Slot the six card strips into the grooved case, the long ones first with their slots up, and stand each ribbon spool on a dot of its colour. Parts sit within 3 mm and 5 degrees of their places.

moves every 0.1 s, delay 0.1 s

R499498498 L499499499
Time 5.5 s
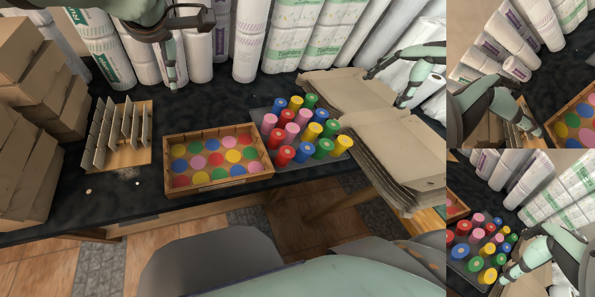C557 R590559325500600500478500597080t513490603i518589604m503590605e634547248 L475555329500600500523500403080t513510603i518411604m503410605e411510277 E487550

B496496494
B487487480
B477477464
B469470453
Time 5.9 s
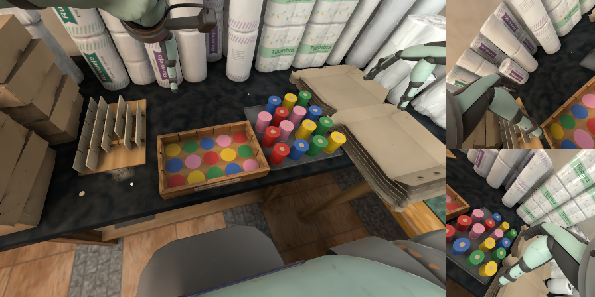C558 R591558324501600499478501597080t513490603i518589604m503590605e638547245 L476556329501600499523499403080t513510603i518411604m503410605e414509275 E487550

L510495494 B466468449
R504499497 B469471454
B478479468
B490491485
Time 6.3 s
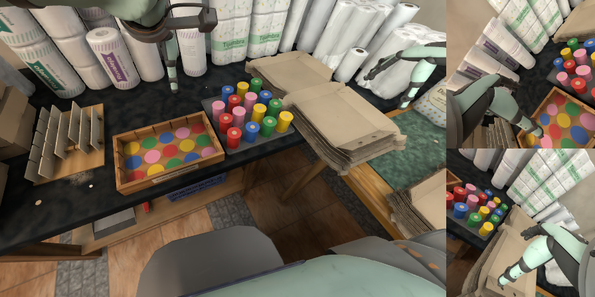C557 R589559325499600500478499597080t513490603i518589604m503590605e630547250 L474554330499600500523501403080t513510603i518411604m503410605e406510279 E487550

hold
hold
hold
L507497497
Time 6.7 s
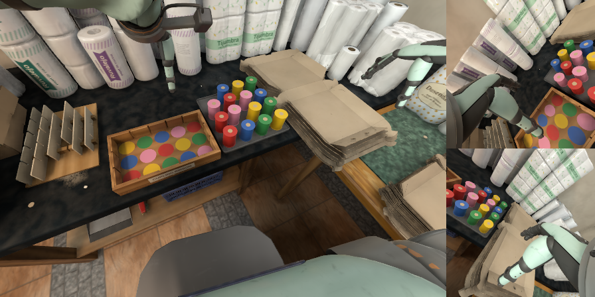C557 R591558325501600499478501597080t513490603i518589604m503590605e637546247 L475556329501600499523499403080t513510603i518411604m503410605e413510277 E487550

hold
hold
hold
hold
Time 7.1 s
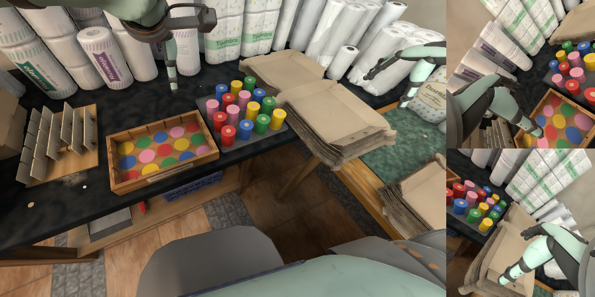C557 R590559325500600500478500597080t513490603i518589604m503590605e633547249 L475555329500600500523500403080t513510603i518411604m503410605e410510278 E487550

hold
hold
R501504498e500505501 L501503498e502500500
R501512499500500500500e499513502 L501512499e502503500
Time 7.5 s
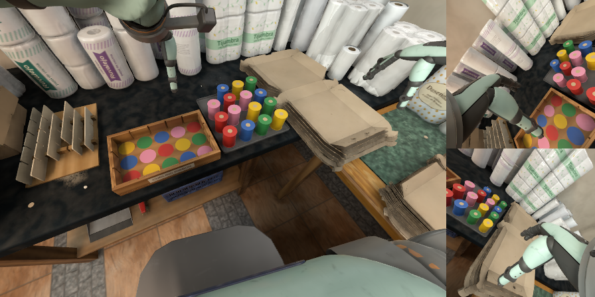C557 R591559325500600500478500597080t513490603i518589604m503590605e635547248 L475556329500600500523500403080t513510603i518411604m503410605e411509277 E487550

R499519500e499520503 L499520500499500500500e502508501
R498524501499500500500e499524502 L498525501e501512502
R498523500e499525502 L498524500e501513502
R499520498e499526502 L499520498e501513502
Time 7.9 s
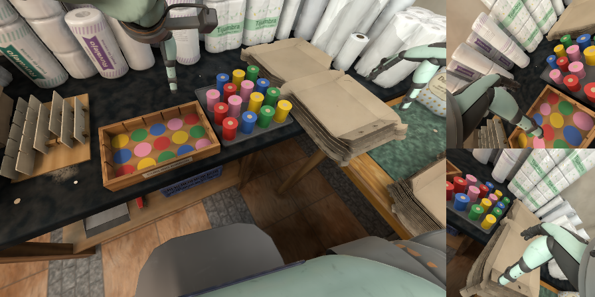C560 R592560320500600499478501598080t513490603i518589604m503590605e635546243 L476556325500600499523499403080t513510603i518411604m503410605e413503272 E487550

R500515497501500500500e499523501 L500515496501500500500e501511501
R500509496e499519502 L500508496e501508499
R500502496e499509501 L500500496501500500500e502502497
Le502498498
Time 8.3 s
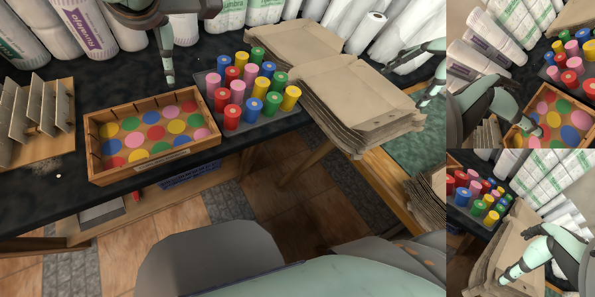C562 R593555314500600500478500598080t513490603i518589604m503590605e636545237 L478551318500600500522500403080t513510603i518411604m503410605e414496266 E487550

R499497498
hold
hold
E502498
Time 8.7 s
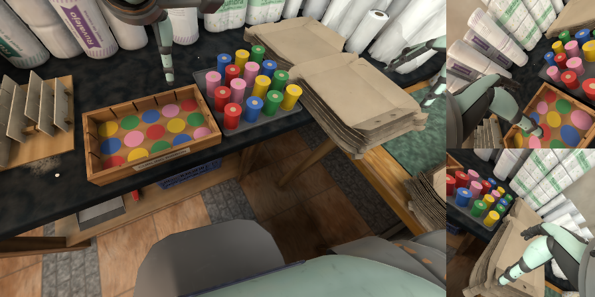C562 R593555314500600500478500598080t513490603i518589604m503590605e636545238 L478551319500600500522500403080t513510603i518411604m503410605e414496267 E487550

E519485
E548462
E577439
E592428
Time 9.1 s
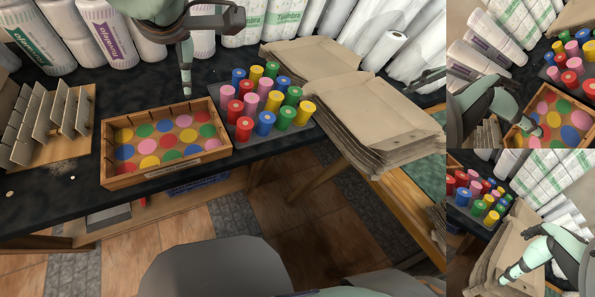C557 R603557301500600499489501599080t513490603i518589604m503590605e636546220 L488553319500600500511500401080t513510603i518411604m503410605e419498275 E494545

E584434
E557455
hold
hold
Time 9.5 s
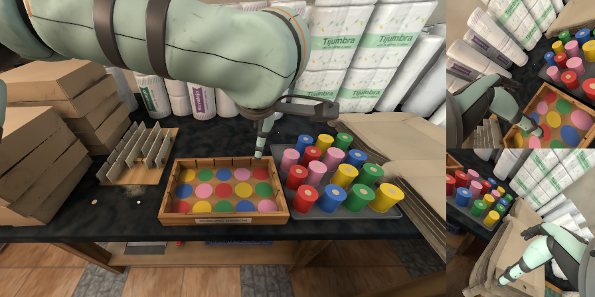C542 R621562262500600500522501598080t513490603i518589604m503590605e627552175 L518559316500600500479500402080t513510603i518411604m503410605e438503296 E513530

hold
hold
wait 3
L499498500
L501497503502502499500
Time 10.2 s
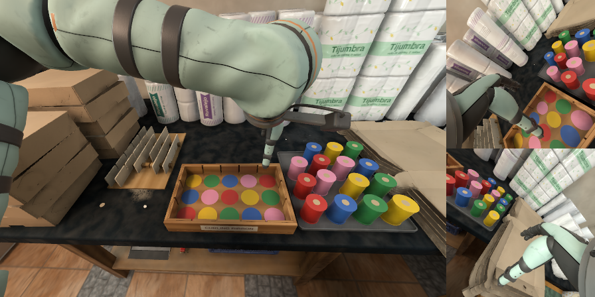C541 R621563259500600500524501597080t513490603i518589604m503590605e625552172 L520559315500600500477500403080t513510603i518411604m503410605e440504297 E514529

L504496507504505498500e500502501
L507494511506508497500e500501500
L509492515508511497500e499501500
L511489519511513497500e498500500
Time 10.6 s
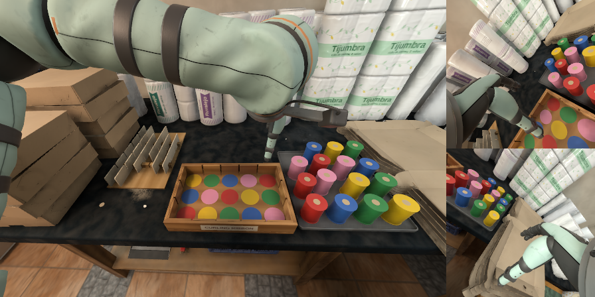C541 R621562259500600500524501597080t513490603i518589604m503590605e625552172 L524556320504600508465509407080t513510603i518411604m503410605e439504297 E514529

L513486523515516497500e497501501
L514483525518520498500e496502501
L515481526522523500500e496502501
L515478527527526502500e496502501
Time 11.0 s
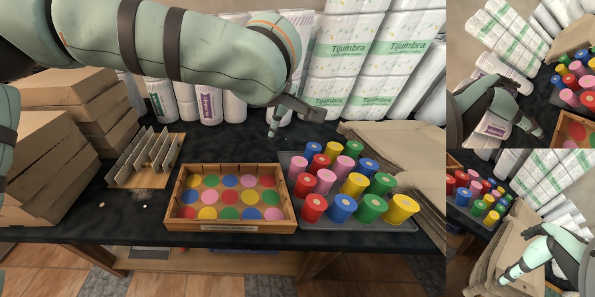C541 R621562259500600500524501597080t513490603i518589604m503590605e625552172 L530550331510595529444529422080t513510603i518411604m503410605e438504297 E514529

L514475526531529505500e494502501
L512475523535531509500e494503502
L510476519539532513500e494503502
L507480515543533517500e494504502
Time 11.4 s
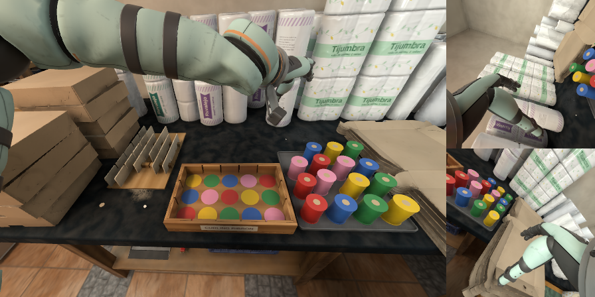C541 R621563259500600500524501597080t513490603i518589604m503590605e625552172 L538539344524569568412546484080t513510603i518411604m503410605e435504297 E514529

L503487511546534522500e493505502
L498494507548535526500e494503501
L493503504549535529500
L486515503549535533500
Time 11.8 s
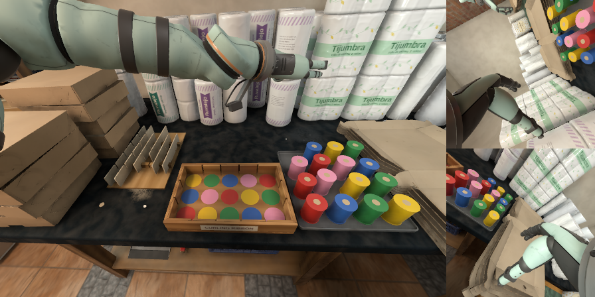C541 R621562259500600500524501597080t513490603i518589604m503590605e625552172 L539534348544530585411504545080t513510603i518411604m503410605e432504296 E514529

L477525504547536537500
L468534506544536540500
L457540509540536543500e494502500
L445543513534535545500e493503500
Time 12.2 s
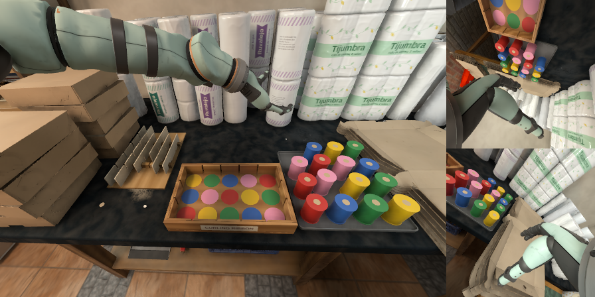C541 R621563259500600500524501597080t513490603i518589604m503590605e625552172 L526549351581513558476418553080t513510603i518411604m503410605e428506296 E514529

L434542517528532547500e495502500
L425537519522530548500e497501500
L419530519515527547500e497501500
L415522517509523546500e497501500
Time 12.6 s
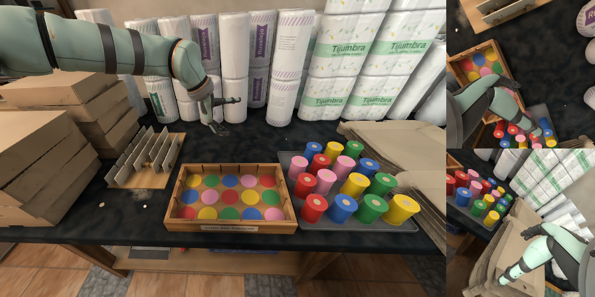C541 R621563259500600500524501597080t513490603i518589604m503590605e625552172 L498566357580551532547414518080t513510603i518411604m503410605e425506296 E514529

L415513515504518544500e498501500
L418504512500514541500e499502501
L423497508497510538500e499502501
L431491504495506534500e499502501
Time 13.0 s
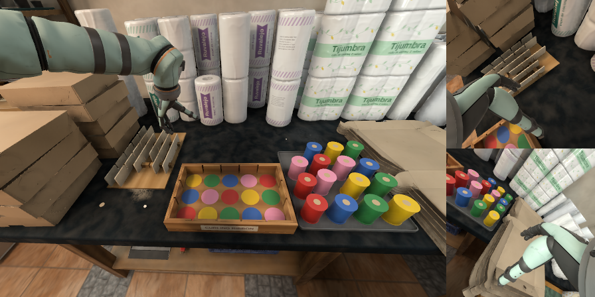C541 R621562259500600500524501597080t513490603i518589604m503590605e626552172 L456572363534593516594466495080t513510603i518411604m503410605e421507295 E514529

L439488501494503529500e499502501
L448487498494501525500e500502501
L457486496495500521500e500501501
L466487496495499516500e500501501
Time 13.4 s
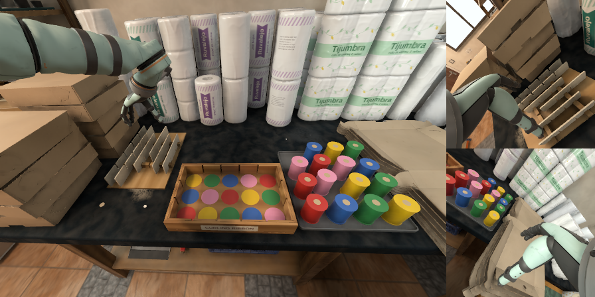C541 R621562259500600500524501597080t513490603i518589604m503590605e626552172 L433568363501600507600500494080t513510603i518411604m503410605e420507295 E514529

L474489497496499512500e501501501
L482492497497499509500e502502502
L489494497498499506500e502502502
L495496498
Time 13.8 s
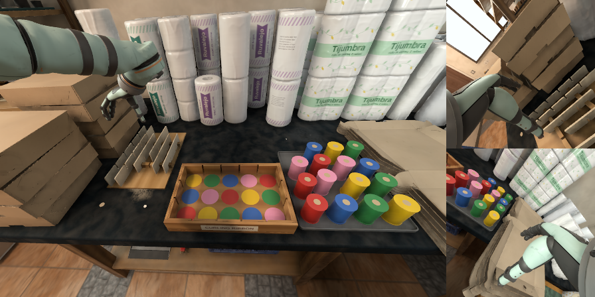C541 R621562259500600500524501597080t513490603i518589604m503590605e626552172 L422564361483599501598517495080t513510603i518411604m503410605e419508295 E514529

hold
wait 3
L499499499
L499498498
hold
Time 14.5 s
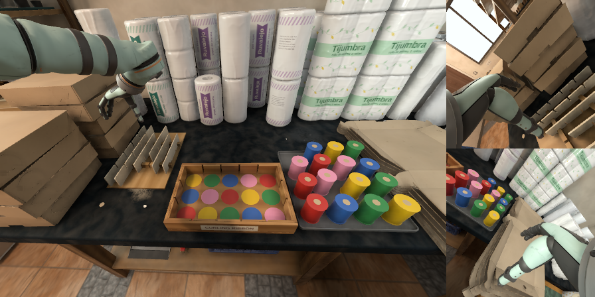C541 R621562259500600499524501597080t513490603i518589604m503590605e626552171 L421564361483598501598517495080t513510603i518411604m503410605e419507294 E514529

hold
L498500499m500501500
L496507502t500494501i500506501m500506500
L493516505t500489501i500511501m500512500e495515508
L489527508t500488501i500512501m500512500e492522511
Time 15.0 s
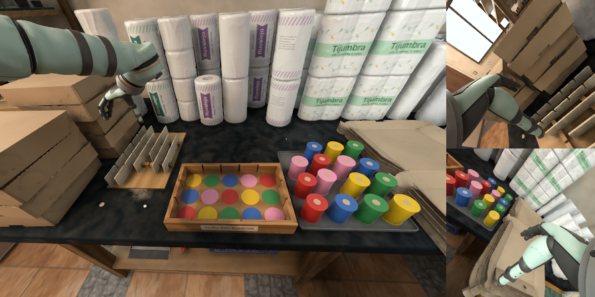C541 R621562259500600500524501597080t513490603i518589604m503590605e625552172 L421565362483598501598517495080t513509604i518413605m503412605e419508295 E514529

L485536511t500488500i500511500m500512500
L483540512t500489500i500511500m500512500
L481541511501500500500t500488500i500511500m500512500
L478538509t500488500i500511500m500512500
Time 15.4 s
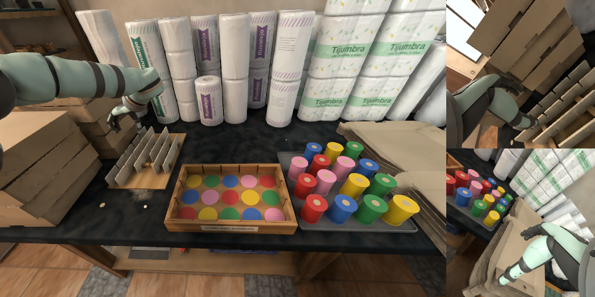C541 R621563259500600499524501597080t513490603i518589604m503590605e626552172 L414583367483598500598517495050t513493605i518430606m504430605e416522301 E514529

L476534507t500489500i500512500m500512500
L479524504t500490500i500513500m500512500
L484514501t500490500i500506500m500505500
L491505500t500496500i500506500m500505500
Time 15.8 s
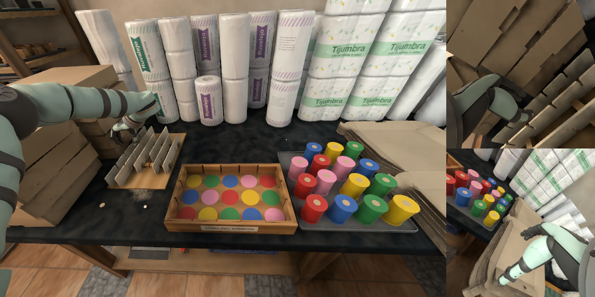C541 R621563259500600500524501597080t513490603i518589604m503590605e626552171 L406596370482598501598518495026t513481605i518442606m504443605e414529303 E514529

L497500499t500496500m500504500
Lt500497499i500505499m500502499
Lt501484495i499511496m500506498
L499499500t500496499i500502499m500501500
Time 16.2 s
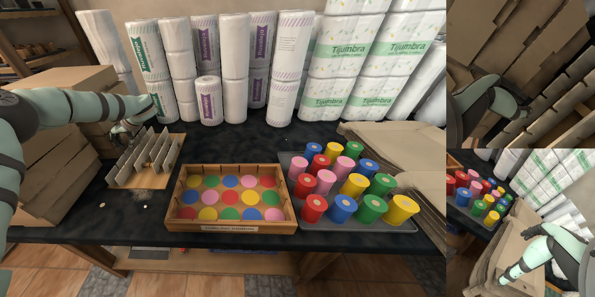C541 R621563259500600500524501597080t513490603i518589604m503590605e626552172 L403598371482598501598518495014t513475605i518448606m504448605e412530303 E514529

L499504501t501491497i500505498m500504499
L499509502t499506502i501494502m500498501
L499512502
L500512500
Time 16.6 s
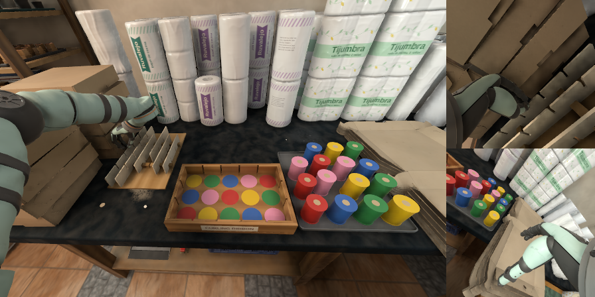C541 R621563259500600499524501597080t513490603i518589604m503590605e626552172 L403601372482598501598518495005t513468603i518452604m504450605e413533304 E514529

L500506499t500503501
hold
hold
Lt500497500i500503500m500503500
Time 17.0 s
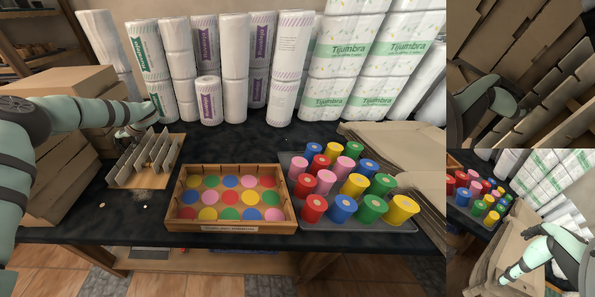C541 R621563259500600500524501597080t513490603i518589604m503590605e626552171 L403604372482598501598518495012t512473604i518448605m504448605e414534305 E514529

Lt500495500i500505500m500505500
Lt500495500i500505500m500505500
Lt500495500i500506500m500505500
Lt500495500i500506500m500505500
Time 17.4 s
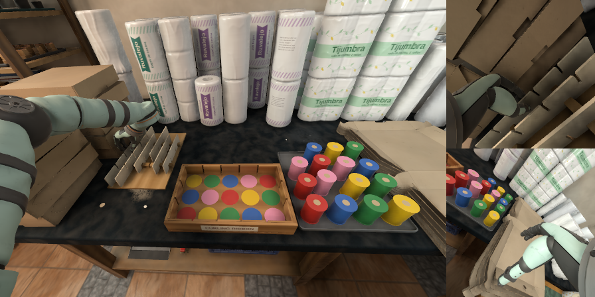C541 R621563259500600499524501597080t513490603i518589604m503590605e626552172 L403604372482598501598518495004t513469605i518452606m504453605e414534305 E514529

Lt500497500m500505500
Lt501496498i499503498m500501499
Li499502498
L499498499i499501499
